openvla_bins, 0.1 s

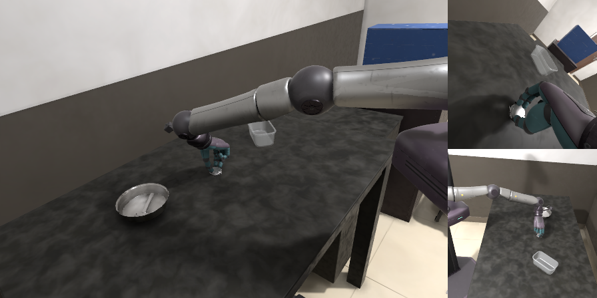R -32 59 962, 10 87 49, 55 -46 70, 21, tips 16 30 124, 24 64 125, 6 66 126, -10 40 66, -21 39 60. Camera 537, -9 -87 -48

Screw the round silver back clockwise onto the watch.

128 128 128 128 128 128 62 128 128 128 128 128 128 128 128 128 128 128 128 128 128 128
